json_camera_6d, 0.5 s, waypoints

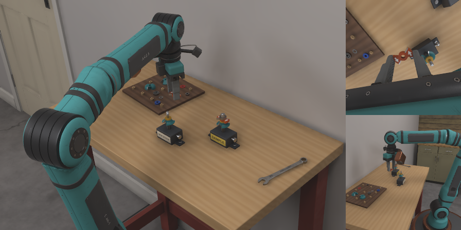R 3 -72 1652, 9 83 55, 34 49 -80, 39. Camera 957, -8 -84 -54
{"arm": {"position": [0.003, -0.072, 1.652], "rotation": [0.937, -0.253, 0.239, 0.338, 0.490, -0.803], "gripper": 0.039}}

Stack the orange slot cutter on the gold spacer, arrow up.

{"arm": {"position": [-0.021, -0.025, 1.593], "rotation": [0.919, -0.271, 0.286, 0.386, 0.475, -0.791], "gripper": 0.029}}
